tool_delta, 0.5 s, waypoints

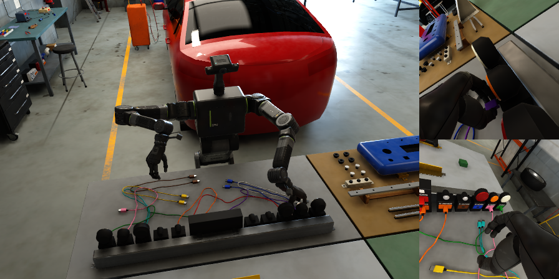R -263 972 1199, 11 99 -7, -51 0 -86, 44, tips 16 17 124, 24 77 125, 6 76 125, -10 40 66, -21 39 60. L 381 1138 1106, -1 99 -13, -99 -3 -15, 12, tips 14 -33 123, 24 -60 125, 6 -60 125, -10 -43 56, -22 -42 51. Base. Camera 1191, -2 55 84, 100 3 0

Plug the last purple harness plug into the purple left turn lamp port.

R500500500500500500501t500499500i500500500m500500500r500500500l501500499 L505500501500502500488t504475490i498513495m499513494r500501500l500500500 B500500500
